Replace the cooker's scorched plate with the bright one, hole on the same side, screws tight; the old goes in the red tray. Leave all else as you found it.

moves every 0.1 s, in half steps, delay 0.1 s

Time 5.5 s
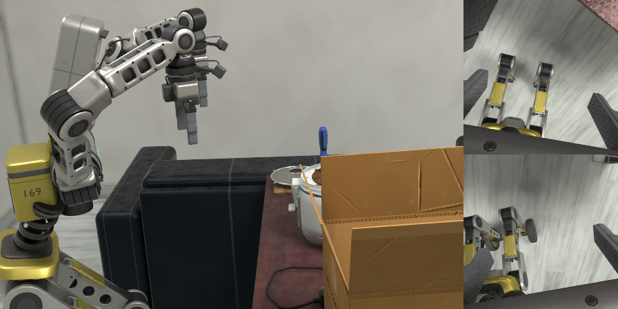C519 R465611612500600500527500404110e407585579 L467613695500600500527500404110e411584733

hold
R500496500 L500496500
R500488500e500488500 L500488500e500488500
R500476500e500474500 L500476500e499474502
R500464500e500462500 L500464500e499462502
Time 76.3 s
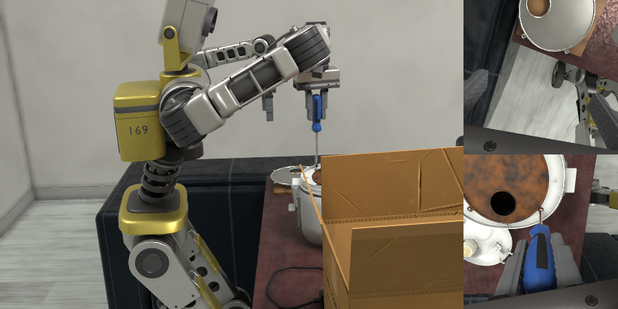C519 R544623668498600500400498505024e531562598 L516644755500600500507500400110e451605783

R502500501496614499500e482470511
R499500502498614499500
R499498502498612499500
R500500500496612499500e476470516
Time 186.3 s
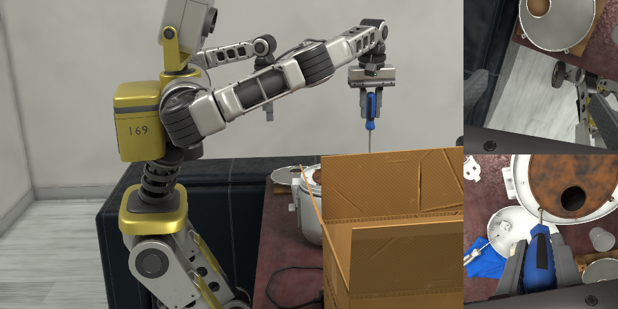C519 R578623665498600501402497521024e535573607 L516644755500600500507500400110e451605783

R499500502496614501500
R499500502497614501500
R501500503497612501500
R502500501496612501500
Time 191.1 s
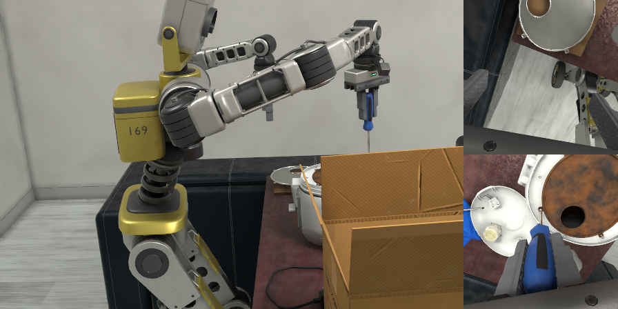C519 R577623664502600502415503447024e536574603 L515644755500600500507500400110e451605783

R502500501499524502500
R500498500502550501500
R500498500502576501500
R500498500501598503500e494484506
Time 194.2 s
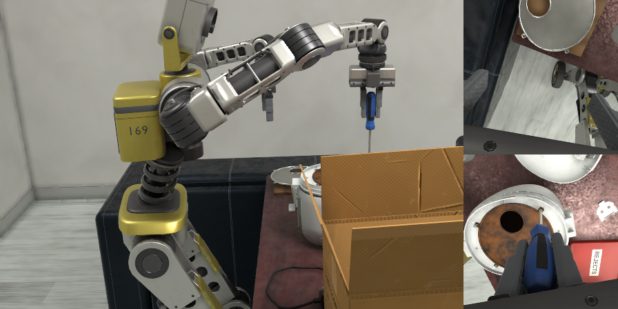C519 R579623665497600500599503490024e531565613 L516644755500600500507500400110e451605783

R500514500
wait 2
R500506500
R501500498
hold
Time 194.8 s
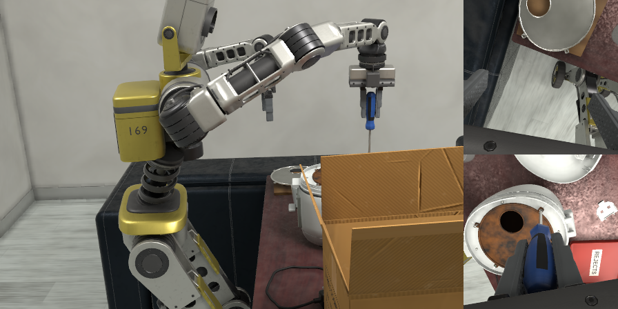C519 R579623665497600500599503490024e531565613 L516644755500600500507500400110e451605783

R500504500
R500508500
R500512500
hold
hold
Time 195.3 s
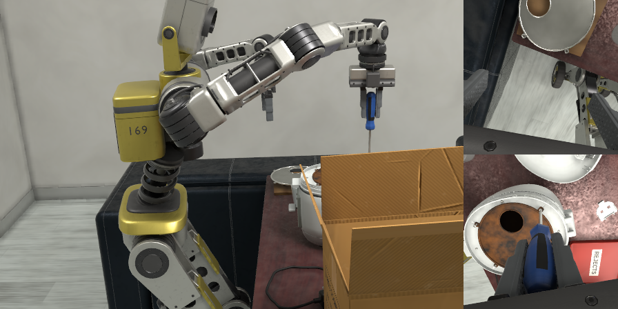C519 R579623665497600500599503490024e531565613 L515644755500600500507500400110e451605783

R500512500499472502500
R500512500500450500500
R492512498502462492500
R485512495504482487500e489468467
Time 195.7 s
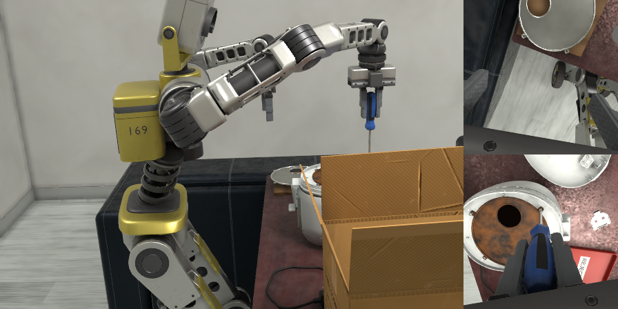C519 R578623665499600500599501513024e531564611 L515644755500600500507500400110e451605783

R489512496503482490500e492478479
R497512501498470499500
R509512505495450509500
R513512506494430513500
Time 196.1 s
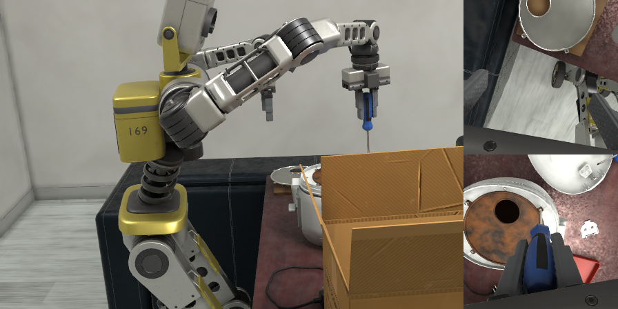C519 R577623665501600500594499535024e531563610 L515644755500600500507500400110e451605783

R509512505495410509500
R499512502499396502500
R496512501501390498500
R498512499500388500500
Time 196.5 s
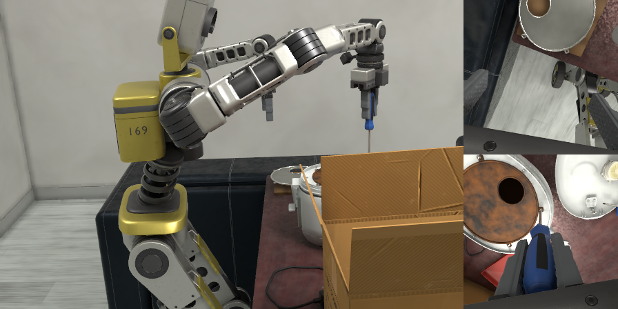C519 R578623666499600498557502582024e532567612 L515644755500600500507500400110e451605783

R498512499499388502500
R498512499499388502500
R498512499500388500500
R498512499500388500500
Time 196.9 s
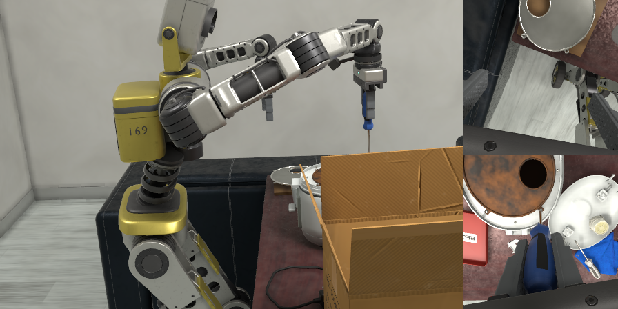C519 R577623666501600498470502595024e534569609 L515644755500600500507500400110e451605783

R499512497500388500500
R499512497499388502500e504508487
R499512497500388500500
R499512497498388499500
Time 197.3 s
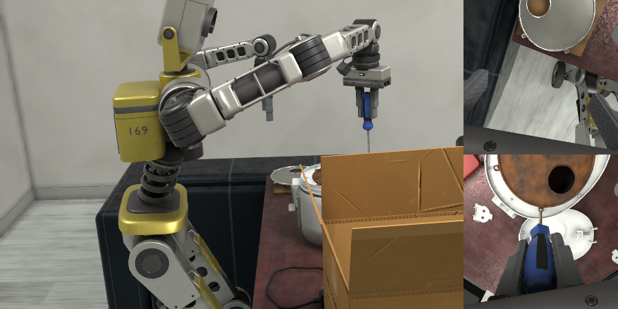C519 R577623665503600500410503544024e535570606 L515644755500600500507500400110e451605783

R501512496499388502500
R501512496499388502500
R501512496499388502500
R501512498498388499500
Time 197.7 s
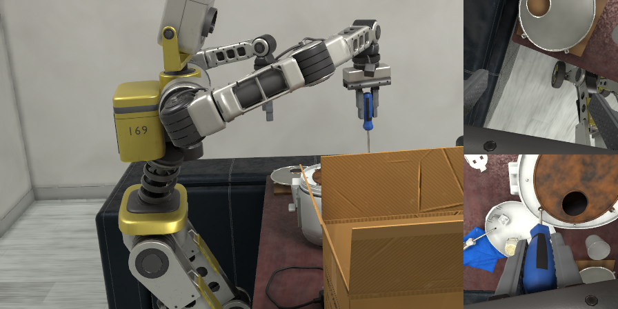C519 R577623665503600502406503466024e536573603 L515644755500600500507500400110e451605783

R503512499498388499500
R503512497499388502500
R505512497499388502500
R504512499498390499500
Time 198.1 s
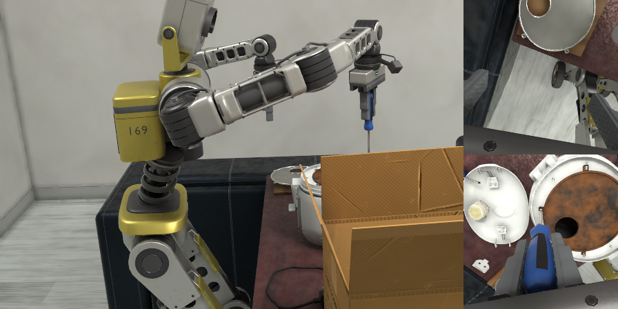C519 R577623664501600503460503408024e537576603 L515644755500600500507500400110e451605783

R504512501498390499500e503510505
R504512501498390499500e502508507
R504512501500402500500
R504512501500420500500
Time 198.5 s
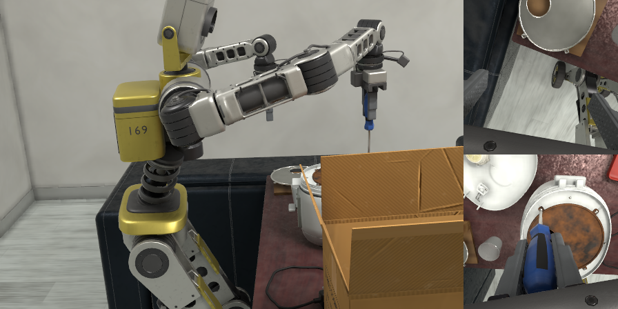C519 R578623664500600503527503404024e537577604 L515644755500600500507500400110e451605783

R502512501500450500500
hold
hold
hold
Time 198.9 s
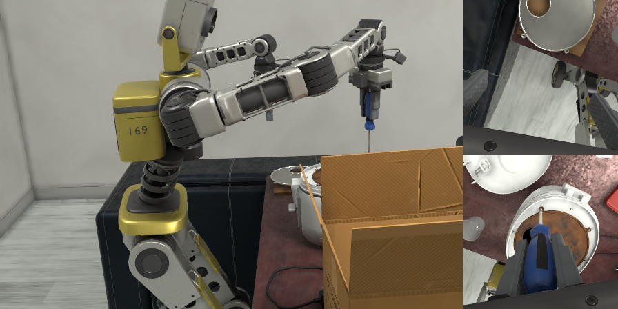C519 R578623664499600503553503415024e538578604 L515644755500600500507500400110e451605783

R502506501499510502500
R502500501499524502500
R500498500497550501500
R500498500497576501500
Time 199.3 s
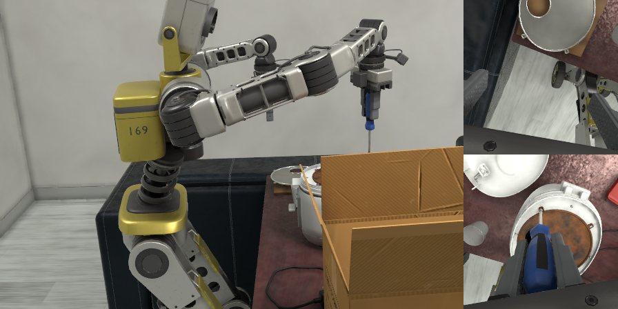C519 R578623664499600503541503409024e537578605 L516644755500600500507500400110e451605783

R500498500499596502500
R500500500499608502500
R501500498499612504500
R500498500497614503500
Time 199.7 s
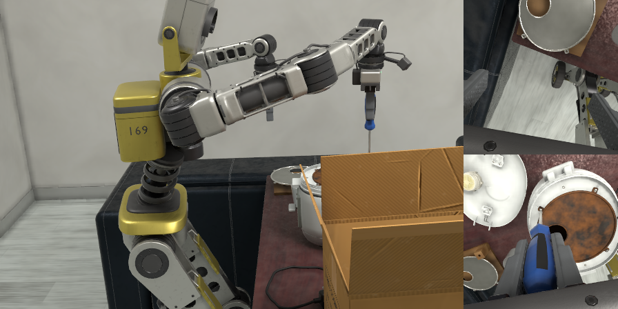C519 R578623664499600502470502405024e537577605 L516644755500600500507500400110e451605783

R501498503497614501500e494484506
R501500503497614501500
R500500500497614501500
R500500500497612503500
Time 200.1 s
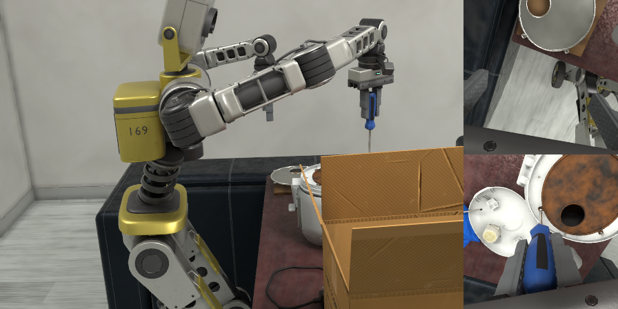C519 R578623665498600502409499459024e536575606 L516644755500600500507500400110e451605783

R500500500497612503500
R500500500497614501500
R500500500496614501500
R499500502497614501500
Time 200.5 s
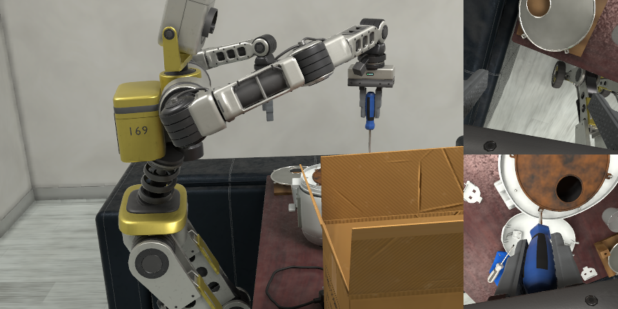C519 R578623664498600501414498550024e535573607 L516644755500600500507500400110e451605783

R501500503497614501500e495484511
R499500502496614501500
R499498502496612501500
R501500503496612501500
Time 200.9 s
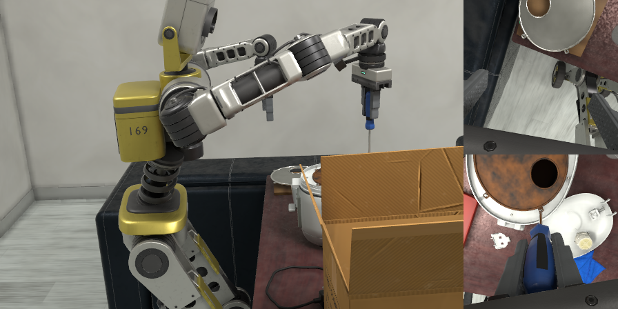C519 R578623665497600500480499598024e534570609 L516644755500600500507500400110e451605783

R502500501496614501500
R500500500496614501500
R500500500496614499500
R500500500496614499500
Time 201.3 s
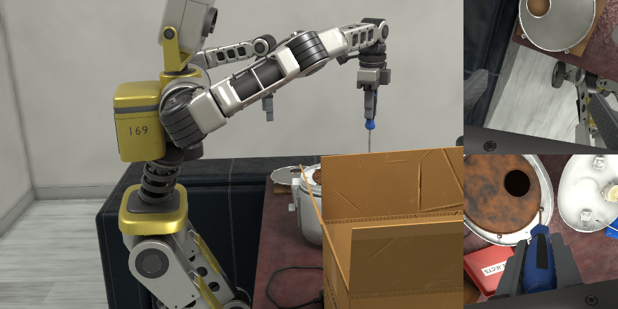C519 R579623665497600500560502580024e533568611 L516644755500600500507500400110e451605783

R502500501496614501500
R501500503496610501500
R499500502496600499500e491486510
R500502500498582499500
